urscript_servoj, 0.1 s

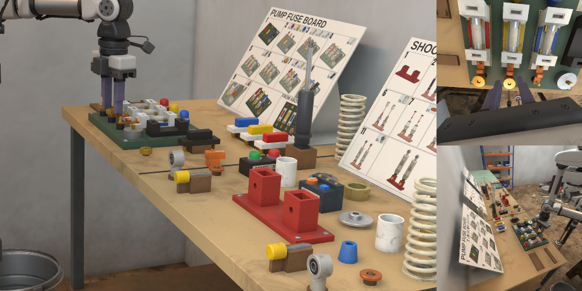R joints -52 91 84 135 85 93 113, 565 -93 825, -1 0 -100, -29 -96 0, 33. Torso joints 534. Base. Camera -728 -1085 1208, 84 46 -28, 50 -87 6
servoj([-0.8997, 1.5915, 1.4694, 2.3547, 1.4777, 1.6302, 1.9779])
rq_move(179)
set_torso([0.534])
set_base([0.000, 0.000, 0.0000])

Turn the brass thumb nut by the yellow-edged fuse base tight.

servoj([-0.9033, 1.6259, 1.4576, 2.3540, 1.4482, 1.6127, 1.4568])
set_torso([0.526])
